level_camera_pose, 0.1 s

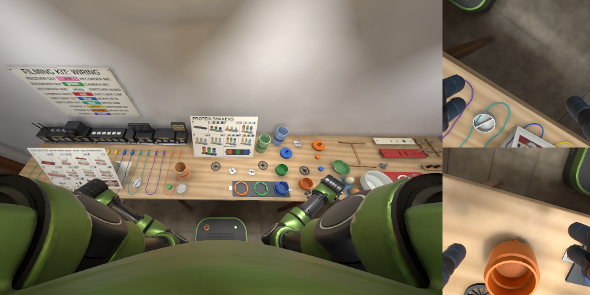R 548 868 209, -1 100 0, -94 -1 -35, 96, tips 0 -57 145, 12 56 146, -12 56 147. L -520 754 93, 0 100 0, -88 0 -48, 95, tips 0 57 145, 12 -56 146, -12 -56 146. Base. Camera 955, 0 86 51, 100 0 0
R637717302499600500406499465096t500500500i500500500m500500500 L370689273500600500412500452095t500500500i500500500m500500500 B500500500

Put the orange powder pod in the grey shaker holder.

R640719301499600500405500468096i500500499 L370689273500600500412500452096
